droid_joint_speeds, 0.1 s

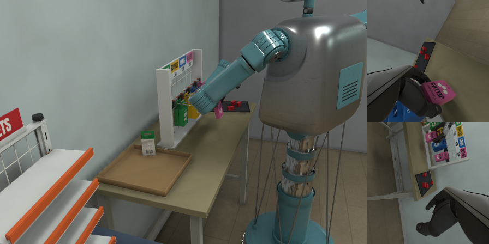R joints 39 101 -81 121 -37 -6 70, 358 -438 152, 44 -29 -85, 59 80 4, 24, tips 15 20 124, 15 74 126, 6 43 74. L joints 41 35 -59 121 29 -79 2, 420 108 150, 21 29 -93, -53 84 14, 56, tips 15 -11 125, 24 -83 126, 7 -82 126. Torso joints 375. Base. Camera -626 1159 703, 72 -57 -40, -63 -78 -4

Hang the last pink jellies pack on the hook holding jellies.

[0.01, 0.00, -0.01, 0.00, 0.00, 0.00, 0.00, 0.75, 0.000, 0.000, 0.000, 0.000, 0.000, 0.000, 0.000, 0.000, 0.000, 0.37, -0.75, -0.16, -0.70, -0.29, -0.20, 0.03, 0.57, 0.000, 0.000, 0.000, 0.000, 0.000, 0.000, 0.000, 0.000, 0.000, 0.000, 0.000, 0.000, 0.00]
